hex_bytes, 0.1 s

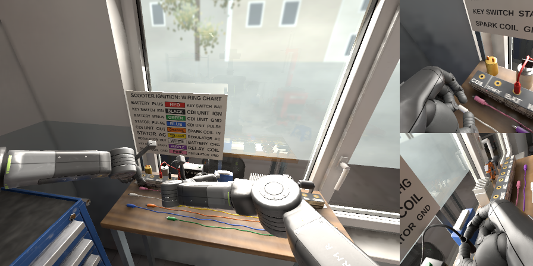R 38 458 541, 10 44 89, 99 -3 -10, 1, tips 18 35 107, 19 57 108, 7 45 65, -10 42 57, -22 41 52. L -234 443 489, 23 94 24, 71 0 -70, 6, tips 18 -32 106, 18 -62 108, 7 -43 74, -10 -40 66, -22 -39 59. Base. Camera 547, 0 43 90, 100 0 0

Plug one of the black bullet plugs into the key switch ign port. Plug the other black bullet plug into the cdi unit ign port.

7E7805832800800800FE67FF7F27FF8008008008008008008008008008008008007AB7E57C67E275A87CF11800800800800800800800800800800800800800800800800800800
